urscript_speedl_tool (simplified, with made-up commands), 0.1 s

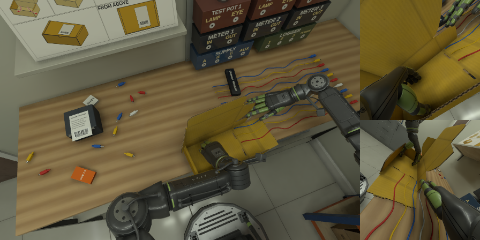R 355 721 365, -21 98 -4, -97 -21 -15, 28, tips 55 104 75, 27 143 97, 4 150 106, -18 145 97, -40 120 88. L 126 720 176, 1 100 -3, 37 -3 -93, 69, tips 14 -4 125, 21 -90 125, 4 -88 126, -12 -90 121, -27 -91 109. Base. Camera 1539, -1 90 43, 100 1 0

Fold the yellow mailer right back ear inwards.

right: speedl(in_tool([0.111, 0.028, 0.037, 0.01, -0.01, -0.03]), a=5)
right: rq_move(180)
right: set_thumb([0.000, 0.000, 0.000])
right: set_index([0.000, 0.000, 0.000])
right: set_middle([0.000, 0.000, 0.000])
right: set_ring([0.000, 0.000, 0.000])
right: set_little([0.000, 0.000, 0.000])
left: speedl(in_tool([0.000, 0.000, 0.000, 0.00, 0.00, 0.00]), a=5)
left: rq_move(55)
left: set_thumb([0.000, 0.000, 0.000])
left: set_index([0.000, 0.000, 0.000])
left: set_middle([0.000, 0.000, 0.000])
left: set_ring([0.000, 0.000, 0.000])
left: set_little([0.000, 0.000, 0.000])
set_base([0.000, 0.000, 0.00])
